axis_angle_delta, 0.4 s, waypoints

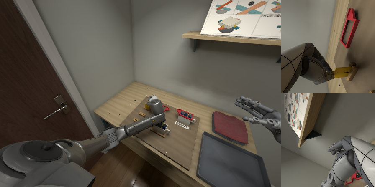R 527 -240 1200, 19 98 12, 98 -18 -7, 104, tips 9 -10 133, 25 112 135, 7 113 135, -11 113 131. L 704 208 902, 24 68 -69, -97 25 -9, 0, tips 17 -42 135, 17 -59 136, 7 -47 80, -11 -44 71. Base. Camera 134 32 1472, 72 31 -62, 39 -92 0

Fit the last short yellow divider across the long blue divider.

right position: 0.0 0.0 0.0; rotation: -0.72 -0.70 0.02 0.1
left position: 0.1 0.0 0.2; rotation: -0.80 0.45 0.41 0.3; thumb: 0.0 -0.8 -0.3; index: 0.2 0.7 -0.3; middle: 0.0 0.0 -0.4; ring: 0.0 0.0 -0.3
base: 0.0 0.0 0.0
